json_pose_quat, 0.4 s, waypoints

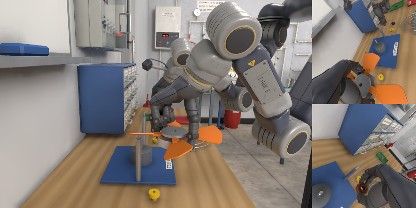R 513 -66 170, 0 1 -100, 41 -91 -1, 23, tips 15 29 124, 25 67 126, 5 67 125, -10 43 56, -22 42 51. L 483 260 196, 0 0 -100, -71 70 0, 63, tips 15 -7 124, 24 -84 125, 6 -85 125, -10 -43 56, -22 -42 51. Base. Camera 521 693 359, 1 -98 -21, -100 -1 2
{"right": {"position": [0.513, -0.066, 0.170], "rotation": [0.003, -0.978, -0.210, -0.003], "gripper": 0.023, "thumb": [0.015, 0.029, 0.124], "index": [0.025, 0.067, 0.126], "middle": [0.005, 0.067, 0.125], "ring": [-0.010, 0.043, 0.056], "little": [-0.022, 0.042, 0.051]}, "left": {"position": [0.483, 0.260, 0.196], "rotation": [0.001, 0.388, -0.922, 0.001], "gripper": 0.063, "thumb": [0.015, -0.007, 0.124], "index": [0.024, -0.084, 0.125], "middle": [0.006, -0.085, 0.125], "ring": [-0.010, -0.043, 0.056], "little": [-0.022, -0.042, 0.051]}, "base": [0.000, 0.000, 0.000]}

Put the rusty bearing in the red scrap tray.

{"right": {"position": [0.461, -0.166, 0.158], "rotation": [0.001, -0.956, -0.293, -0.001], "gripper": 0.008, "thumb": [0.018, 0.054, 0.115], "index": [0.023, 0.055, 0.122], "middle": [0.005, 0.055, 0.121], "little": [-0.021, 0.042, 0.051]}, "left": {"position": [0.483, 0.260, 0.197], "rotation": [0.000, 0.388, -0.922, 0.001], "gripper": 0.048, "thumb": [0.017, -0.037, 0.120], "index": [0.022, -0.071, 0.124], "middle": [0.006, -0.070, 0.122], "ring": [-0.010, -0.044, 0.056], "little": [-0.021, -0.041, 0.051]}}
